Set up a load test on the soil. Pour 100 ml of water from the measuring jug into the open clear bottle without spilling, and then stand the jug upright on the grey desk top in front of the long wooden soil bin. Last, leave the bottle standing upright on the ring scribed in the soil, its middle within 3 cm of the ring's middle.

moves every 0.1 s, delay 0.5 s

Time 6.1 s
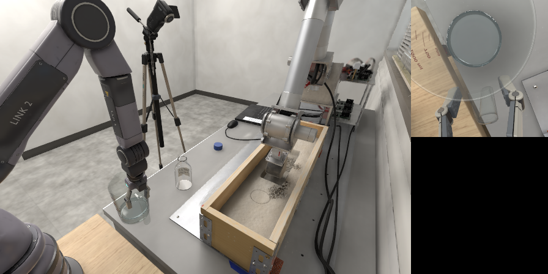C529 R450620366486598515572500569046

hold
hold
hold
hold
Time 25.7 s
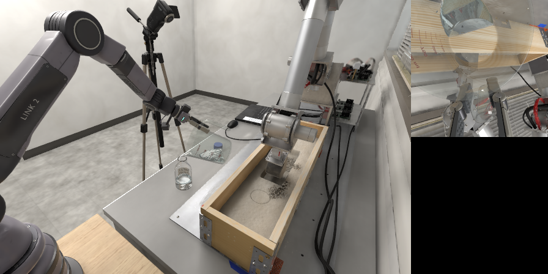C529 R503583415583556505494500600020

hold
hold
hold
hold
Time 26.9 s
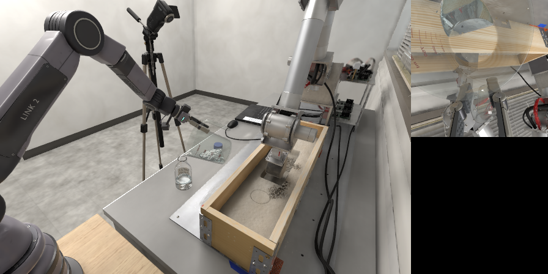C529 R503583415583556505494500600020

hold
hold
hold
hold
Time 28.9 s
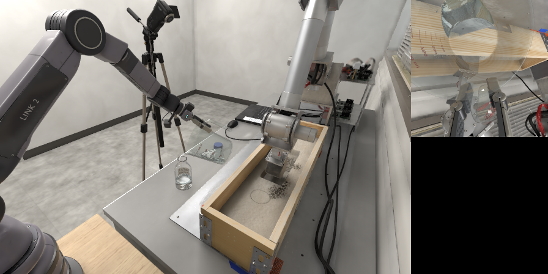C529 R506582415577563505494500600020

R485483485499501516500
R484484484499501516500
R483487483499501516500
R481492482499501516500
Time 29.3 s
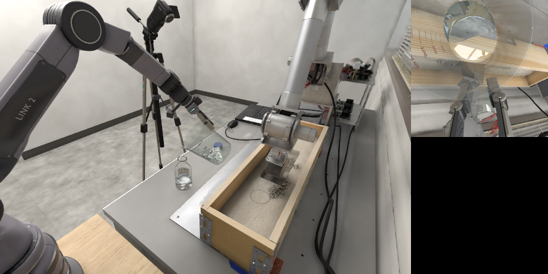C529 R505576411559581503495500600020

R480497481499501516500
R478503480499501516500
R476508478500501516500
R473514477500502517500
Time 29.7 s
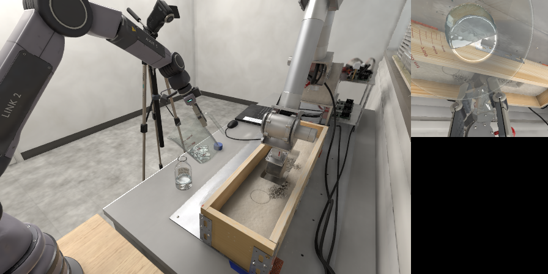C529 R498570404537593502496499600020

R472520476499502517500
R471525476499502516500
R471529476499502515500
R475536479499501513500
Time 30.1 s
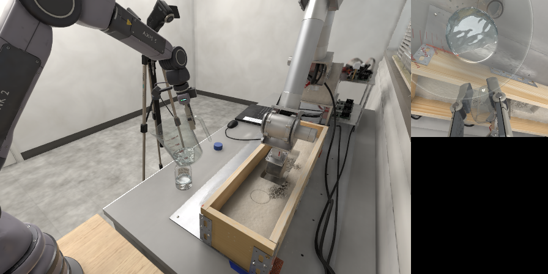C529 R488572395514599502498499600020

R481542484500501510500
R489546490500501506500
R494547495
R497545498499500501500
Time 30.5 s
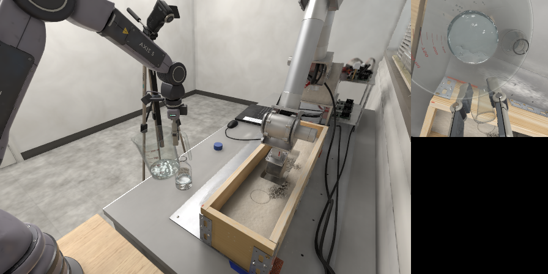C529 R477582386493600501501499600020

R498540500499500500500
R499532500
R500524500
R500516500
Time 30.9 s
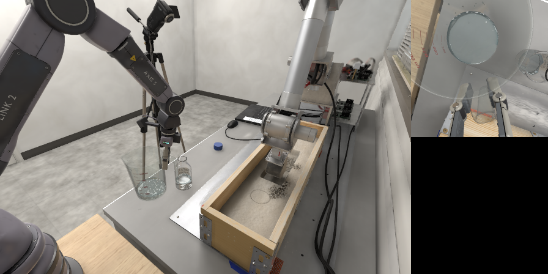C529 R471602382484599501502499600020

R500511500500500500500
hold
hold
R501500500
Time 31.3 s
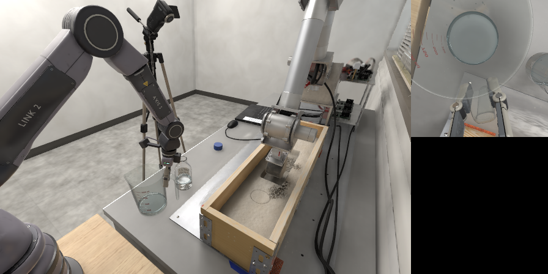C529 R470616382485599500502500600020

hold
R500501500500501500523
hold
hold
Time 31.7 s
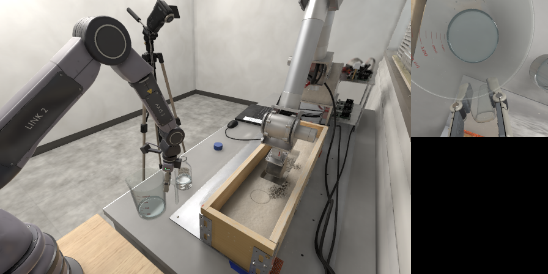C529 R470619382484599500502500600020

hold
hold
hold
hold
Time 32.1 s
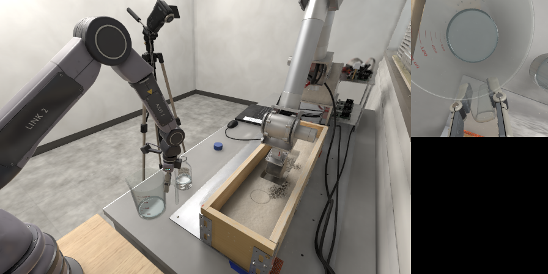C529 R470620382484599501503500600029

hold
R501493500500500500522
R503484501
R504475506503499498500
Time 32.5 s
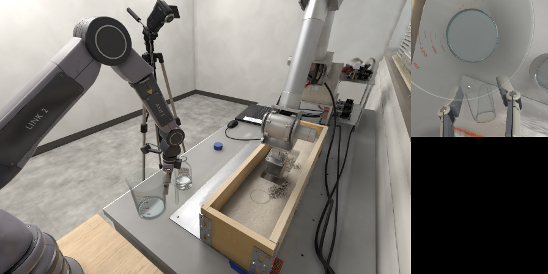C529 R470620382484599501503500600043

R503470513506499496500
R500473522510499494500
R498478528513499492500
R498480530514499490500
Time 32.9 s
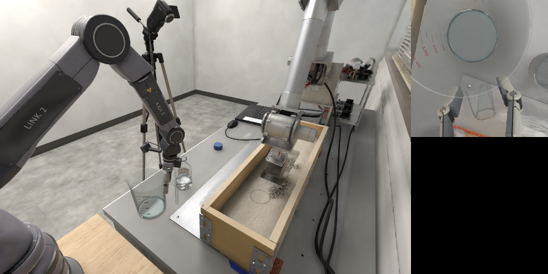C529 R471616382484599501503500600050

R498481529514500489500
R498481527513500488500
R500481525512501488500
R500480523512502487500
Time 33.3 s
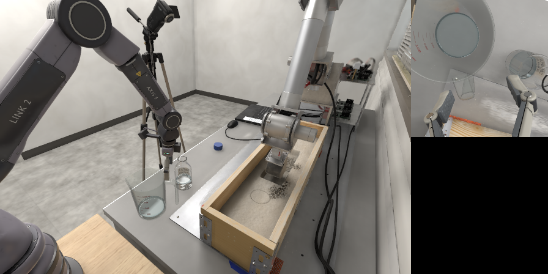C529 R472605390493599514501486599066

R501480521511502486500
R502483519509503485500
R503486519507504484500
R504491518505505484500
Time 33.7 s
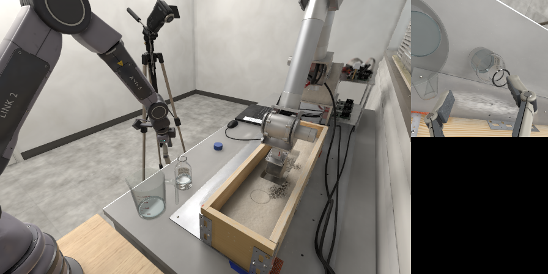C529 R471596403512593535497465594066

R505496516502506484500
R504503513498507484500
R503509511496507485500
R501515509493507486500
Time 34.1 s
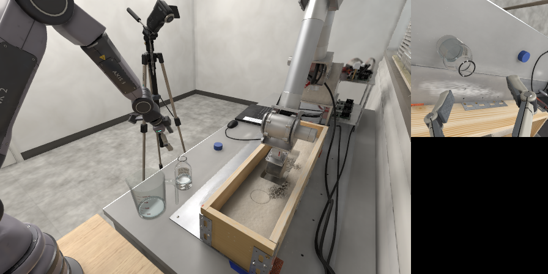C529 R472590411532584544492456589065

R499520507491507486500
R497523503490507487500
R495523499489507489500
R492522496487506490500
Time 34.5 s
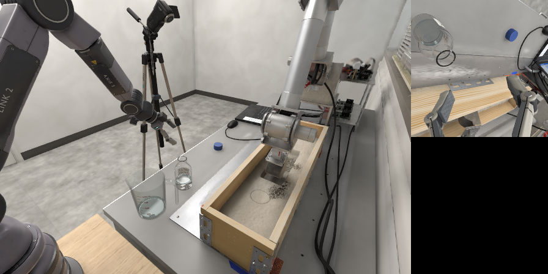C529 R474590417555574539491460591066

R490521494487506490500
R490518492487506492500
R490515491488505493500
R492511493491504495500
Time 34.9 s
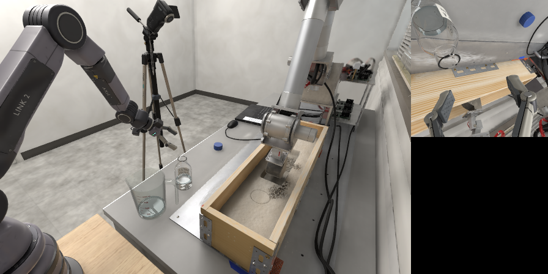C529 R473599418571567521494475597066

R494507496494502497500
R498503498
hold
R500500500
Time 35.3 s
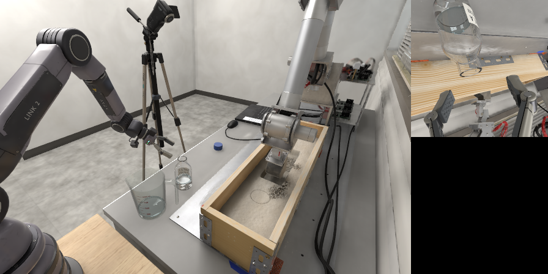C529 R469607415580560503501495600066

hold
R500500500500501500492
R504503500
R509506500
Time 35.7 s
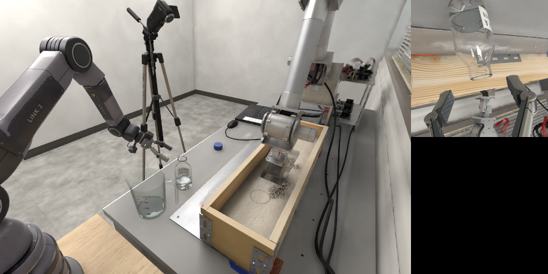C529 R467609414582558498502500600066

R516511500
R521515500
R522515500
R520514499
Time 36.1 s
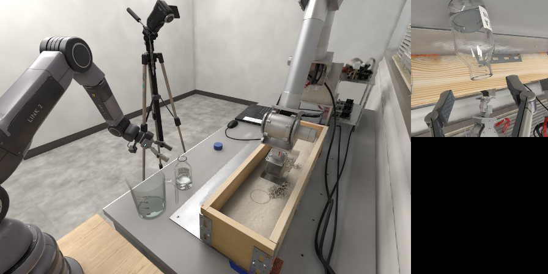C529 R468610414582558497503500600059

R515511500
R510507500
R505503500
hold
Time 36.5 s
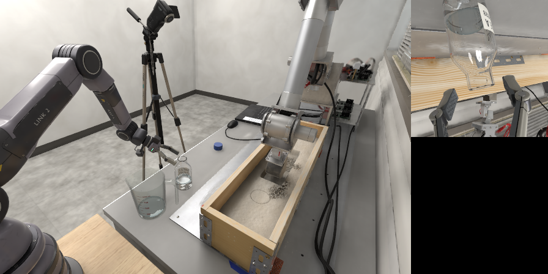C529 R477616414582558497503500600058

hold
R500500500500500500460
R500500500500500500460
R500500500500500500460
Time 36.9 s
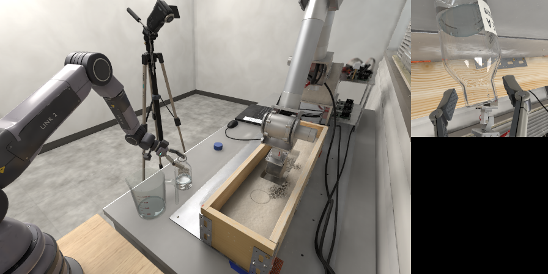C529 R481619414582558497503500600058

R500500500500500500460
R500500500500500500460
R500500500500500500462
hold
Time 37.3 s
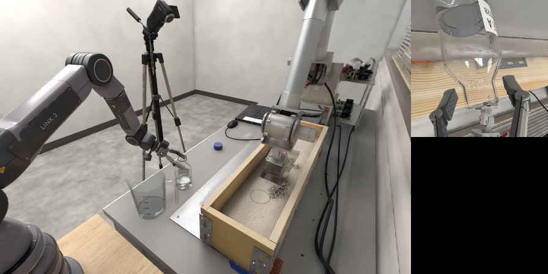C529 R481619414582558497503500600050

hold
hold
hold
R500494500
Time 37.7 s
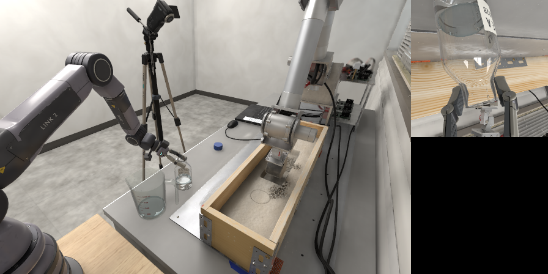C529 R481618414582558497503500600037

R500486500
R501473500
R502462499500499499500
R506455495500497499500
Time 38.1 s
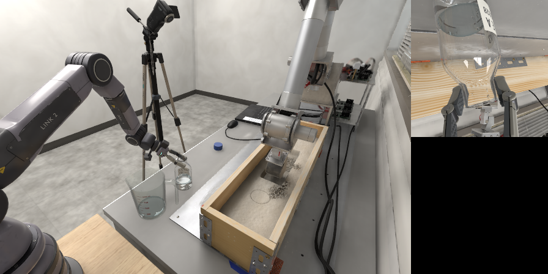C529 R481618414582557497503500600037

R511453492501495500500
R517455487501493500500
R523457483500492500500
R526460481499491500500
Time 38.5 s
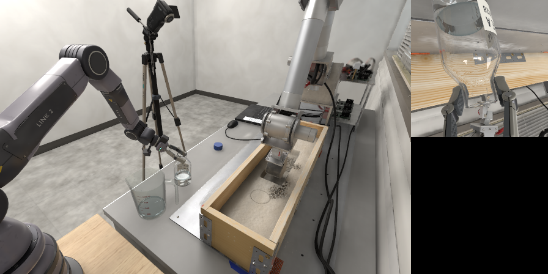C529 R481608413582557498502501600037

R528462480500490500500
R531468477500491500500
R535475474500491499500
R538484472500492499500
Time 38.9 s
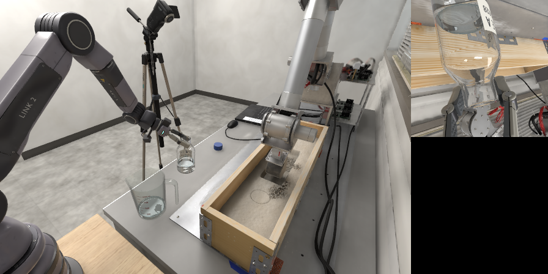C529 R488589408582558506493500600037

R539492471500493500500
R540496470500494500500
R541498470500494500500
R541500470500493500500
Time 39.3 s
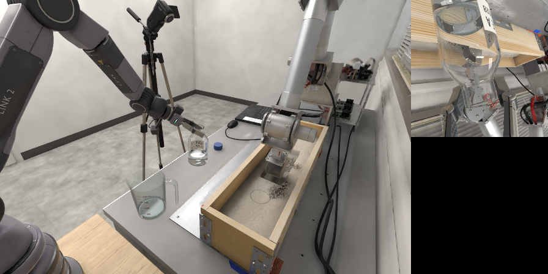C529 R501576398580557518479500598037

R541501471500493500500
R541502472500494499500
R540505474500494499500
R536518484499495500500
